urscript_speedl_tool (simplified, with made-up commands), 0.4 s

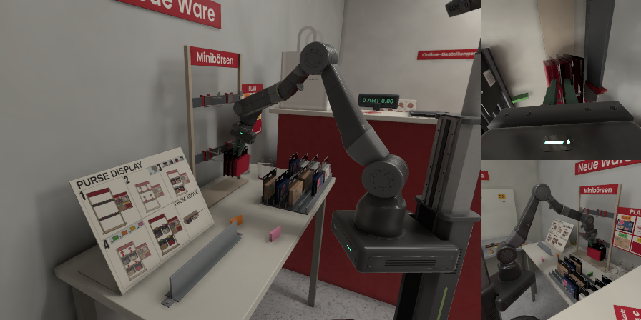R -13 338 1251, -28 95 16, -83 -33 46, 14. Base. Camera 524, 0 29 96, 100 -1 0

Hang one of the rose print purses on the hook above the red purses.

speedl(in_tool([0.007, 0.000, -0.012, 0.00, 0.00, 0.00]), a=5)
rq_move(223)
set_base([0.000, 0.000, 0.000])
